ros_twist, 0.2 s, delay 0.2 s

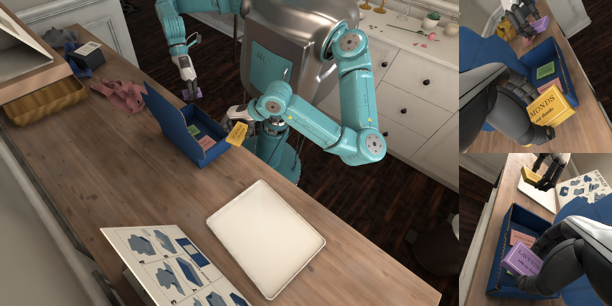R 418 -135 954, 0 0 -100, 38 92 0, 39, tips 17 18 124, 20 72 126, 4 72 125. L 421 126 954, 0 0 -100, -37 93 0, 44, tips 14 -14 124, 21 -73 125, 5 -74 125. Base. Camera 832 510 1575, -42 -43 -80, -74 67 3

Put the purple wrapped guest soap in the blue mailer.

right_twist: {linear: {x: 0.000, y: 0.000, z: 0.000}, angular: {x: 0.00, y: 0.00, z: 0.00}}
right_gripper: {position: 0.025}
right_thumb: {thumb_x: 0.000, thumb_y: 0.000, thumb_z: 0.000}
right_index: {index_x: 0.000, index_y: 0.000, index_z: 0.000}
right_middle: {middle_x: 0.000, middle_y: 0.000, middle_z: 0.000}
left_twist: {linear: {x: 0.000, y: 0.000, z: 0.000}, angular: {x: 0.00, y: 0.00, z: 0.00}}
left_gripper: {position: 0.029}
left_thumb: {thumb_x: 0.000, thumb_y: 0.000, thumb_z: 0.000}
left_index: {index_x: 0.000, index_y: 0.000, index_z: 0.000}
left_middle: {middle_x: 0.000, middle_y: 0.000, middle_z: 0.000}
cmd_vel: {linear: {x: 0.016, y: -0.078}, angular: {z: 0.05}}
